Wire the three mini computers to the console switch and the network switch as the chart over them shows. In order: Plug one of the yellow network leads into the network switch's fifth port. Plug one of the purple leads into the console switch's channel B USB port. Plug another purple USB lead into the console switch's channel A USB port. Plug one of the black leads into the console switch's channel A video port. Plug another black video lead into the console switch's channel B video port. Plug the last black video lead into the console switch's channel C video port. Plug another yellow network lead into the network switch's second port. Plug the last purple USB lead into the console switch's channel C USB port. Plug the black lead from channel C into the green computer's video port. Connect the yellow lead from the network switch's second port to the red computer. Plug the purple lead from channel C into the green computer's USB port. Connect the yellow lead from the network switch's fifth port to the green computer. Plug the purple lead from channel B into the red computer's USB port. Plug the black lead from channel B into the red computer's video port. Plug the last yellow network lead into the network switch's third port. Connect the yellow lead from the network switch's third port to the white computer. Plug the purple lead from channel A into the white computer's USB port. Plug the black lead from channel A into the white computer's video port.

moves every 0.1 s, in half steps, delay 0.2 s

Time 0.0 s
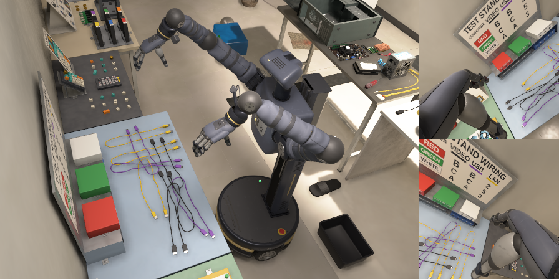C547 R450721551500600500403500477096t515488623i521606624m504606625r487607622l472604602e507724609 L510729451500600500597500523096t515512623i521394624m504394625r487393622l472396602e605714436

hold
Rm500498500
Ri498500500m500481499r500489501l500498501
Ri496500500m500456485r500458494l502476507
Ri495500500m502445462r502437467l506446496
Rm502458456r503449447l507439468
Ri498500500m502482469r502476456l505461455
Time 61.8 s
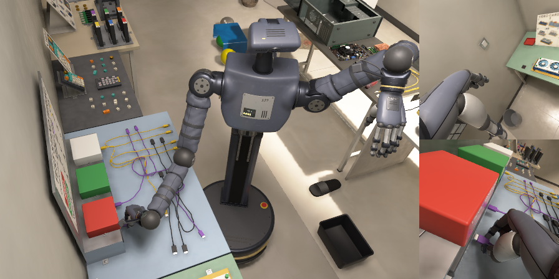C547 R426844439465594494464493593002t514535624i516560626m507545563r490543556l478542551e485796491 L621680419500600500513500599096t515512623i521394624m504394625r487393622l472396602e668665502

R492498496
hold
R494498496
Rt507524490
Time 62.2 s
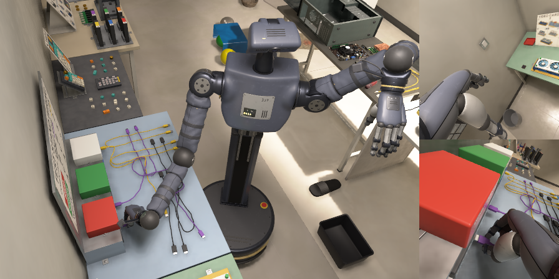C547 R425844439465594494464493593002t512535624i515560626m507545563r490543556l478542551e484795490 L621680419500600500513500599096t515512623i521394624m504394625r487393622l472396602e668665502

hold
hold
hold
R498498498500500500500
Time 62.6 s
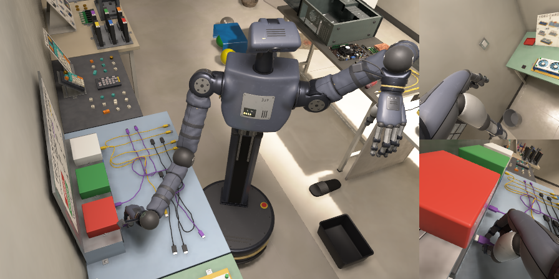C547 R425844439466594494464493593002t513536624i515560626m507545563r490543556l478542551e484795490 L621680419500600500513500599096t515512623i521394624m504394625r487393622l472396602e668665502

R502500502
R506500502
R508500504
R508500502
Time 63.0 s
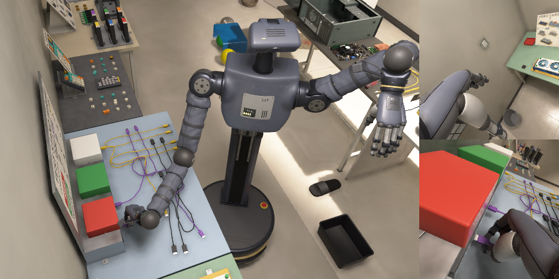C547 R426844440466594494464493593002t514535624i516560626m507545563r490543556l478542551e485796491 L621680419500600500513500599096t515512623i521394624m504394625r487393622l472396602e668665502

hold
R502498500
hold
hold
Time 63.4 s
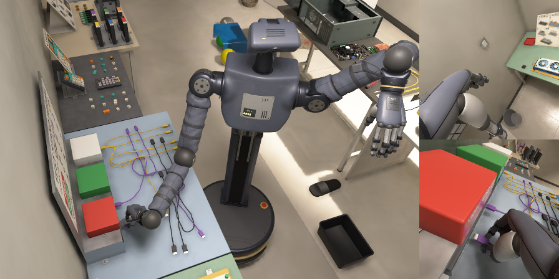C547 R427844440465594494464493593002t515535624i516560626m507545563r490543556l478542551e485796491 L621680419500600500513500599096t515512623i521394624m504394625r487393622l472396602e668665502

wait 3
R500502502
R498504502
hold
R496500498
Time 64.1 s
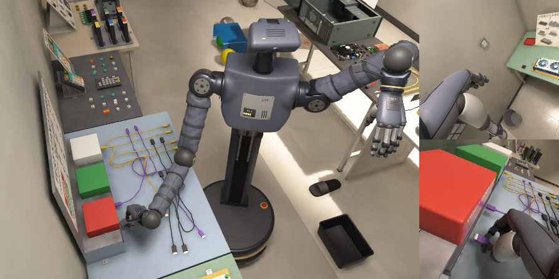C547 R427845440466594494464493593002t516535624i516560626m507545563r490543556l478542551e485796492 L621680419500600500513500599096t515512623i521394624m504394625r487393622l472396602e668665502

R494498498
R494498498
R494500498
R494500498
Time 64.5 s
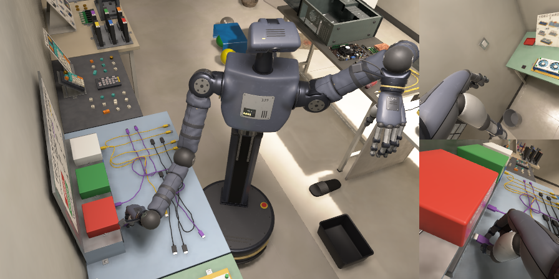C547 R426845440466594494464493593002t515535624i516560626m507545563r490543556l478542551e485796491 L621680419500600500513500599096t515512623i521394624m504394625r487393622l472396602e668665502

R492500498
hold
R494498498t506525490i505475489
hold
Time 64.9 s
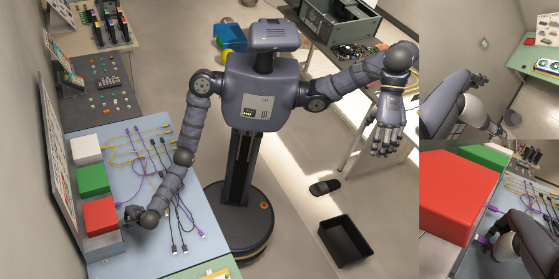C547 R425845440466594494464492593002t514535624i516560626m507545563r490543556l478542551e484795491 L621680419500600500513500599096t515512623i521394624m504394625r487393622l472396602e668665502

hold
R494498496502502494500t507529487i506471486
R494496494503504488500t508532485i507468484
R494494492503504484500t507533484i507467483
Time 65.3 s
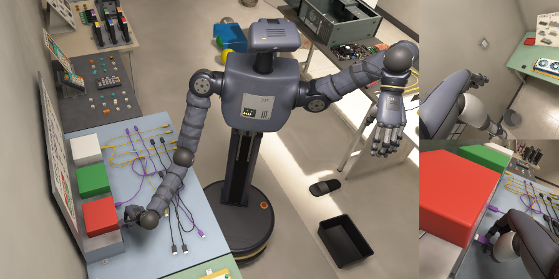C547 R425845440466594495464492593002t515535624i515560626m507545563r490543556l478542551e484795491 L621680419500600500513500599096t515512623i521394624m504394625r487393622l472396602e668665502

R492494492503504482500
R492494494503504484500
R492494494503504488500
R490494492502502490500
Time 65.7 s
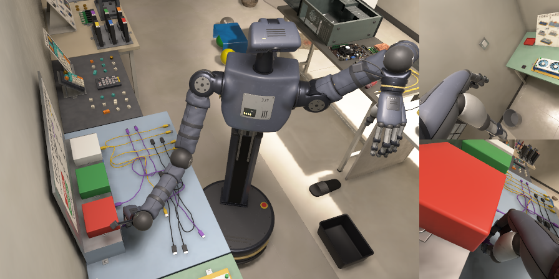C547 R425844439478598499467494594002t515536624i516560626m507545563r490543556l478542551e482792486 L621680419500600500513500599096t515512623i521394624m504394625r487393622l472396602e668665502

R490496492
R488498491500500498500
R486500489
R484498489
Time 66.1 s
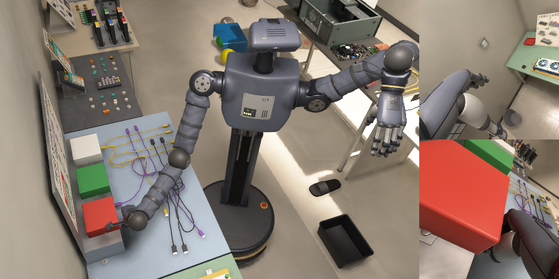C547 R425843438485599501468494594002t515536624i515560626m507545563r490543556l478542551e479789483 L621680420500600500513500599096t515512623i521394624m504394625r487393622l472396602e668665502

R479498487
R479500487
R479500487t505531485i507465482
R484500489
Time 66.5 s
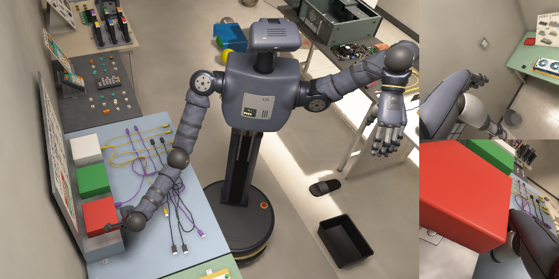C547 R424843437485599501468494595001t514537624i515561626m507545563r490543556l478542551e478787482 L622680420500600500513500599096t515512623i521394624m504394625r487393622l472396602e668665502

hold
hold
hold
R494502494t504515494i503480493
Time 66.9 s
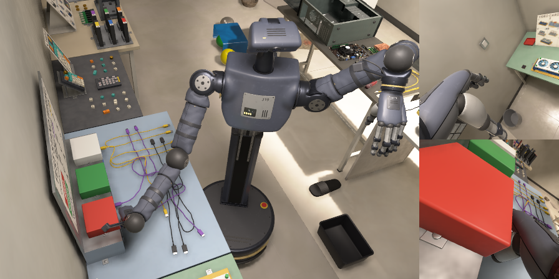C547 R423843437485599501468494595000t511538623i515562626m507545563r490543556l478542551e477786481 L621680420500600500513500599096t515512623i521394624m504394625r487393622l472396602e668665502

R496502498500500500500t501500500i500499500
R498502500t500499500i500501500
Rt500497500i500502500
R500502500t500497500i500503499
R502498500t501491500i500506499m500500502r500499502l500499501
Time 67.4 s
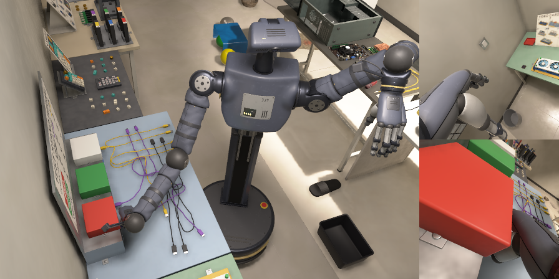C547 R423843437485599501469494595003t511536623i515565627m507545563r490543556l478542551e478787481 L621680419500600500513500599096t515512623i521394624m504394625r487393622l472396602e668665502

R504492502t502489501i500508499m500497504r500497503l501497503
R508484504500498500500t503491501i500504500m500499509r500498506l500499504
R518474507500492500500m500499507r500499504l500499503e507522526
R528466511500482500500m499501506l500501504e516534541
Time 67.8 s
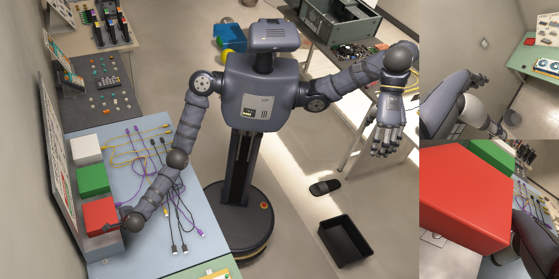C547 R423843437485599501468494595013t512529623i515570626m507544564r490542557l478540552e478787481 L621680419500600500513500599096t515512623i521394624m504394625r487393622l472396602e668665502

R541460514500468500500t501499500r500500502l501499504e536544549
R553458516500456498500i500499499m500500502r500500502l501499504e552546554
R564466505500448498500m500500502r500500502e548540556
R572478489500442498500r500500502
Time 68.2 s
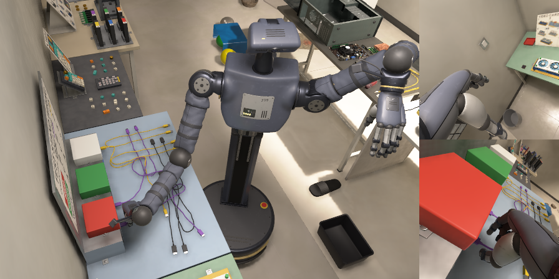C547 R430834440485599498452495587018t515524624i515572626m506543573r490540562l478539558e486797492 L621680419500600500513500599096t515512623i521394624m504394625r487393622l472396602e668665502

R575492477502438498500r500500502
R575500469502436496500r500500502
R575504465502438494500
R575506465502438494500
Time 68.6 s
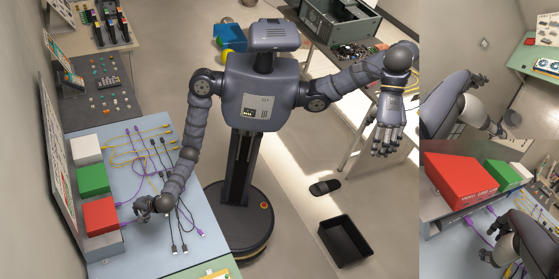C547 R446830437489599493419495558018t515524624i515571625m506543574r490540565l479539559e492802502 L621680419500600500513500599096t515512623i521394624m504394625r487393622l472396602e668665502

R575508465502438496500
R575512465502438496500e497508524
R571518467504442496500e493506520
R561524469504448498500e491502516
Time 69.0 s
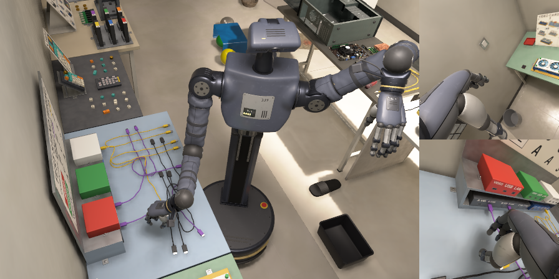C547 R463832429497600491401498515018t515524624i515571625m506543574r490540566l479539559e494804508 L621680419500600500513500599096t515512623i521394624m504394625r487393622l472396602e668665502

R543540476502462498500e475500513
R527554487500478498500e460498512
R510550496500490498500e458496508
R502536498e466494503
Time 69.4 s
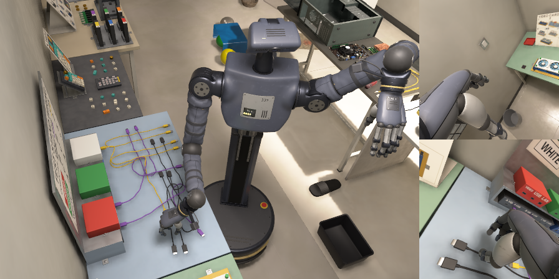C547 R474839423501600493402499481018t515524624i515571625m506543574r490540566l479539559e489804511 L621680419500600500513500599096t515512623i521394624m504394625r487393622l472396602e668665502

R498518500e480496501
hold
hold
hold
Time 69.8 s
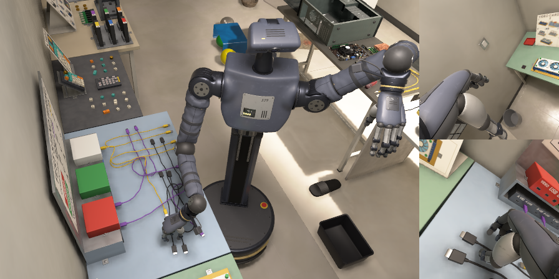C547 R475845422501600493402500479018t515524624i515571625m506543574r490540566l479539559e484804511 L621680419500600500513500599096t515512623i521394624m504394625r487393622l472396602e668665502

R502504492
R503508484e493492484
R505510478e489490478
R505512480500498500500e491492480
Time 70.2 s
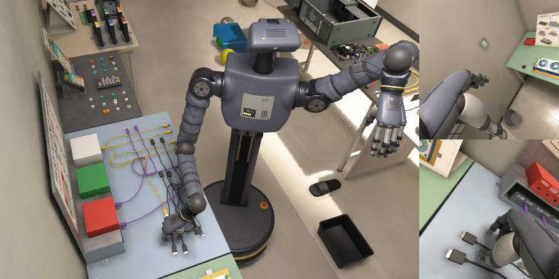C547 R476846421502600493402500479018t515524624i515571625m506543574r490540566l479539559e484803509 L621680419500600500513500599096t515512623i521394624m504394625r487393622l472396602e668665502

R505516486e497496486
R502518490498500500500
R502518496
R500516500
